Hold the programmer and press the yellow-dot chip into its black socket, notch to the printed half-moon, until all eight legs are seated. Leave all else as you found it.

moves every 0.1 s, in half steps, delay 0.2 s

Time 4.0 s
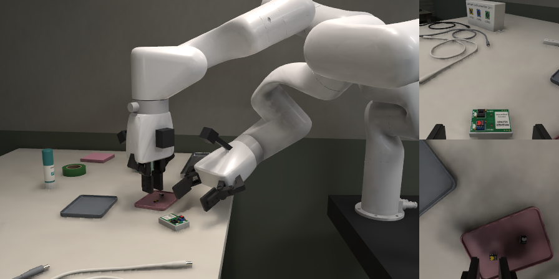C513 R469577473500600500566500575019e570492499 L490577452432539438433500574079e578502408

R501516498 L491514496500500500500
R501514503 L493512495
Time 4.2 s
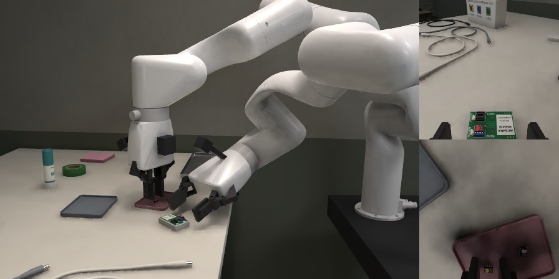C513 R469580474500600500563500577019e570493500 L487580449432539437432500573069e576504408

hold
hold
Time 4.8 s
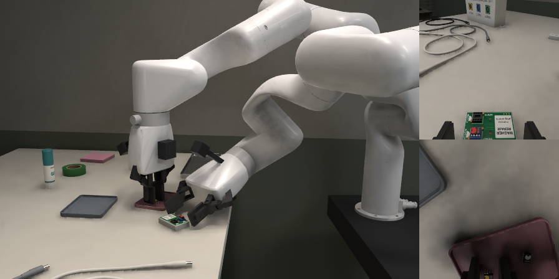C513 R469582474500600499563500577019e569493500 L486582449433539437432500573066e575505409

L500500500500500500490
L500500500500500500490
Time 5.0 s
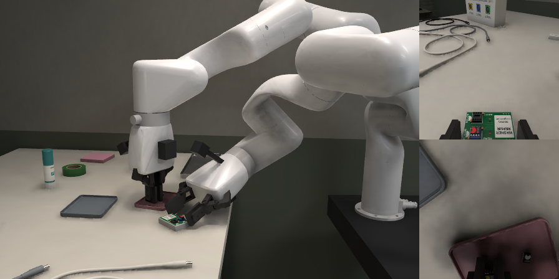C513 R469582474500600500563500578009e570493499 L486582449433539437432500573054e575505409

L500500500500500500490
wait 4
R500484500500492500500 L500502500
R499468497500482500500
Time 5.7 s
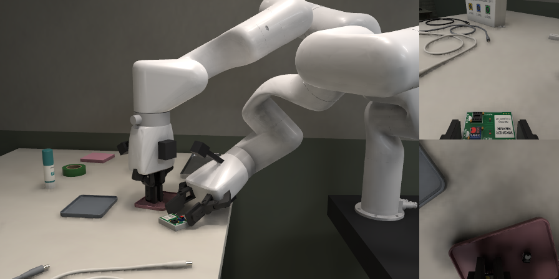C513 R469582474500600500563500578008e570493499 L486582449433539437432500573054e575505409

R497458486500470500500
R500468476500464500500
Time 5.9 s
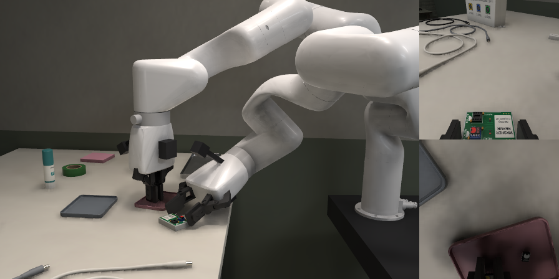C513 R470581474500600500561500580008e570493499 L486582449433539437432500573054e575505409

R502482465501460498500
R500486461500458500500
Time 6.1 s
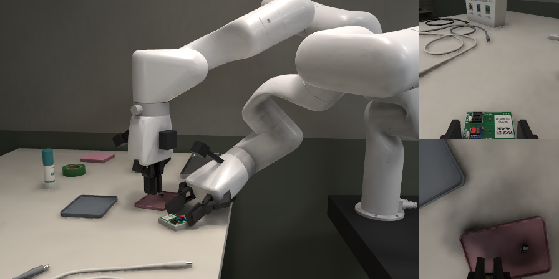C513 R469577473500600500552500586008e570492500 L486582449433539437432500573054e575505409

R498492457500458500500
R501500457500460500500
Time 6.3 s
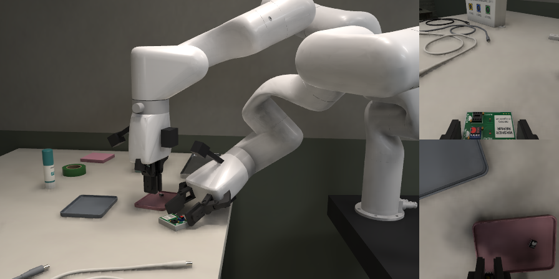C513 R469575469500600500539500592008e570492499 L486582449433539437432500573054e575505409

R500500454500460500500
R499500456500460500500
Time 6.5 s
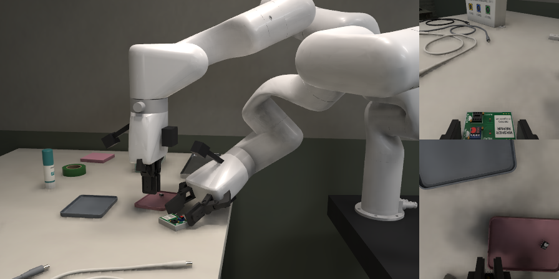C513 R469574465500600500526500597008e569493499 L486582449433539437432500573054e575505409

R499502456500458500500
R501504457500458500500
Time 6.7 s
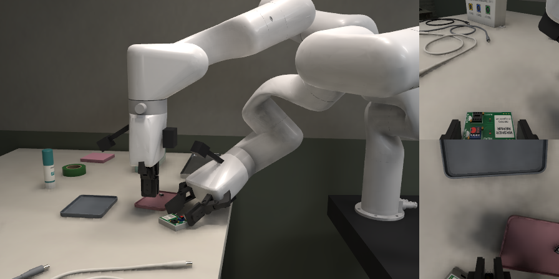C513 R469574460499600500512500599008e569495498 L486582449433539437432500573054e575505409

R503500456500460500500
R505502457500460500500
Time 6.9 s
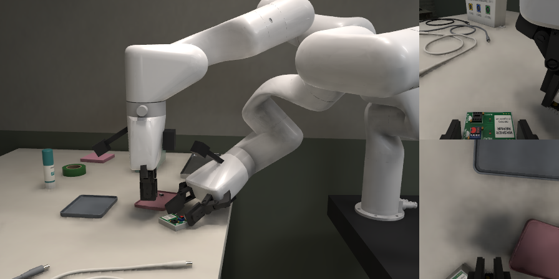C513 R469575456500600500498500600008e567497497 L486582449433539437432500573054e575505409

R509504455500458500500
R512502457500458500500
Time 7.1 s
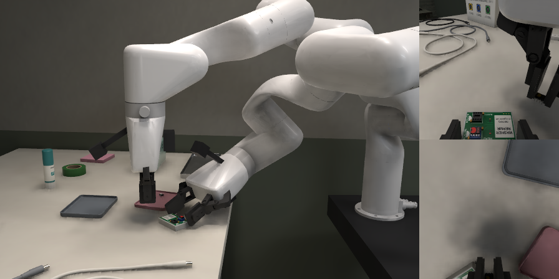C513 R470575451500600500481500598008e566499495 L486582449433539437432500573054e575505409

R522502461500460500500
R528502470500460500500
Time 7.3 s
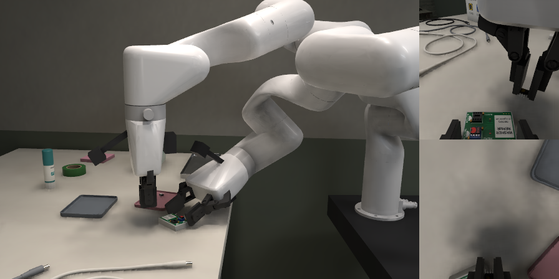C513 R470575447500600500470500595008e566499495 L486582449433539437432500573054e575505409

R536504479500458500500
R538500487499460502500
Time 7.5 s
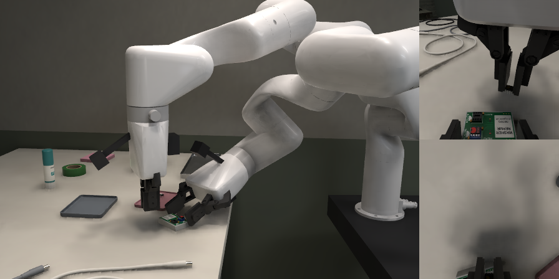C513 R473575444500600500457500590008e566500494 L486582449433539437432500573054e575505409

R536500493499466502500
R529502496500474500500
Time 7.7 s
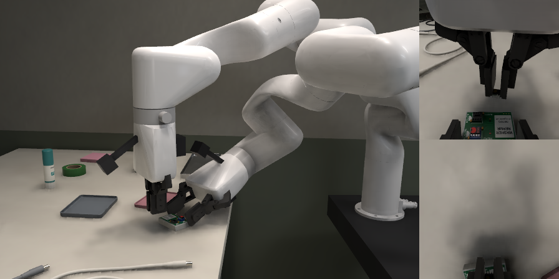C513 R476575442499600500444499583008e568498494 L486582449433539437432500573054e575505409

R521502498501484498500
R514500497
